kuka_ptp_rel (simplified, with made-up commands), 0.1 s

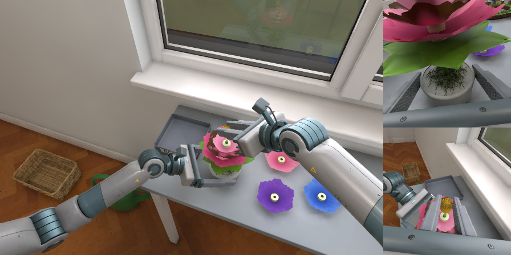R joints 15 75 -19 125 -96 43 -10, 562 -294 248, 56 56 -61, 71 -71 0, 25. L joints 29 -6 -53 79 -134 41 -30, 560 -302 45, 25 -87 -41, -96 -27 -1, 113. Torso joints 711. Camera 87 -276 847, 62 10 -78, 9 -99 -6

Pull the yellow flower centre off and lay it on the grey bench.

R: PTP_REL {A1 0.05, A2 -0.06, A3 0.00, A4 0.06, A5 -0.11, A6 0.08, A7 0.11}
R: GRIP(0.0)
L: PTP_REL {A1 -0.03, A2 0.02, A3 0.01, A4 0.07, A5 -0.04, A6 0.02, A7 0.02}
L: GRIP(122.3)
